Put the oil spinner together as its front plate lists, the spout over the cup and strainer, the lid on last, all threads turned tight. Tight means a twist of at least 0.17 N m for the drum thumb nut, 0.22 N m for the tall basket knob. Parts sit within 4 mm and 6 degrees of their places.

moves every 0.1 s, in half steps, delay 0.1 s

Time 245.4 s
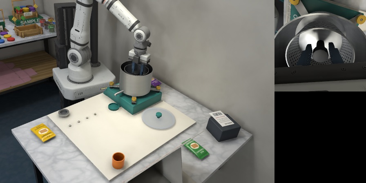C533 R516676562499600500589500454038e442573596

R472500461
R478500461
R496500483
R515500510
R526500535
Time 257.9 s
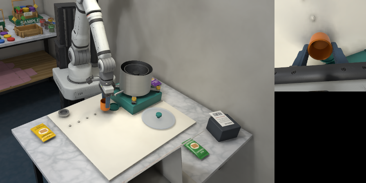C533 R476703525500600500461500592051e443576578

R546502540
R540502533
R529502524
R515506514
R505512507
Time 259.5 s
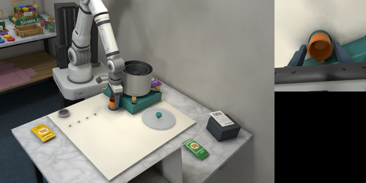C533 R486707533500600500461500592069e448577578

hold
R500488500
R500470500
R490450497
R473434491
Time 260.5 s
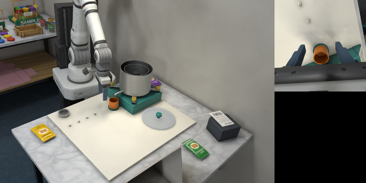C533 R468693526501600500461500592070e436573588

R398514462
R398520462500502502500
R398524462
R400528462
R402532462
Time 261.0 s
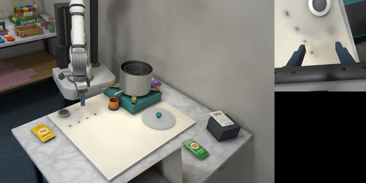C533 R441697517501600500462500593070e431574583

R411532468
R427528473
R452518482
R479510492
hold
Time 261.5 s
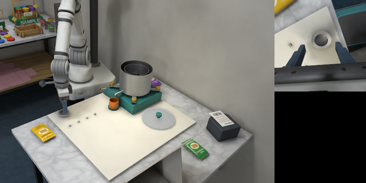C533 R423703510500600500462500592070e426576573

hold
hold
R500518502
R500538504
R498544504
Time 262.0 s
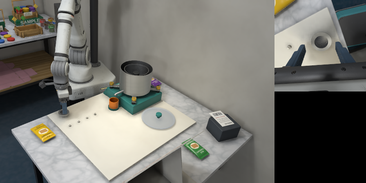C533 R423706510500600500462500592070e426577571

R500536502
R500520502
R500506500
hold
hold
R500500500500500500478
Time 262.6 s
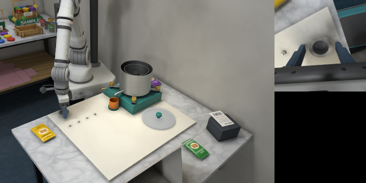C533 R423712510500600500462500592070e426579565

hold
hold
hold
hold
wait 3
R514480504
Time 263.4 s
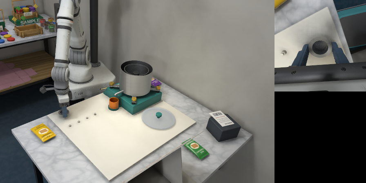C533 R423712510500600500462500592053e426579565

R531462508
R560458517
R584468522
R600478526
R604482526
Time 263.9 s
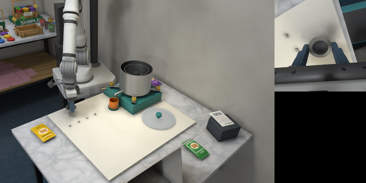C533 R434705513499600500462500592053e430576574

R604482526
R604482526500498498500
R604482526
R600484526
R584486522
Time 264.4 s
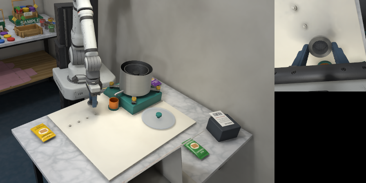C533 R461700520499600500461500592053e437575580

R565490516
R537494508
hold
hold
hold
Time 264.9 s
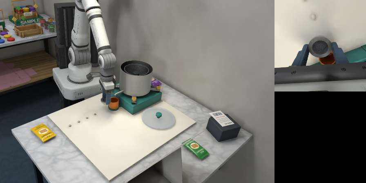C533 R476698524500600500461500592053e441575581

R513502512
R527504525
R538502535
R540500537
R533500532
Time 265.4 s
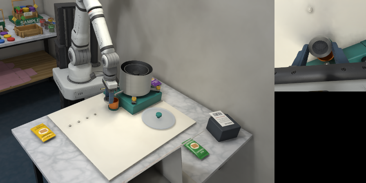C533 R480698528500600500461500592053e442575582

R524500523
R511500511
R504500502
hold
hold
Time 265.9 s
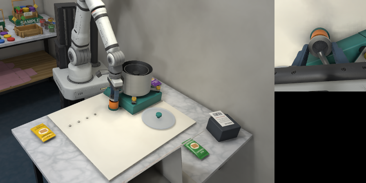C533 R486699533500600500461500592053e443575584

R500504500
R500506500
R500508500
R500508500
R500506500
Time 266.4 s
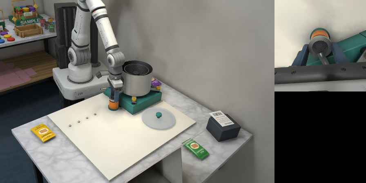C533 R486700533500600500461500592053e444575583

hold
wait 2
R500506500
R498510500
hold
R500502500
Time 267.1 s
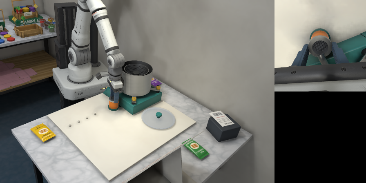C533 R486701533500600500461500592053e445575582

hold
hold
R500500500500500500510
hold
hold
hold
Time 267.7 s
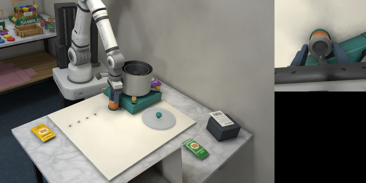C533 R486702533500600500461500592061e445575582

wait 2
R500490500
R500470500
R502444498
R504420496
R518414486
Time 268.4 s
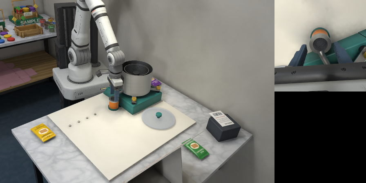C533 R486696533500600500461500592063e442574585

R538426470
R562454455
R577486446
R586508450500498500500
R590520456
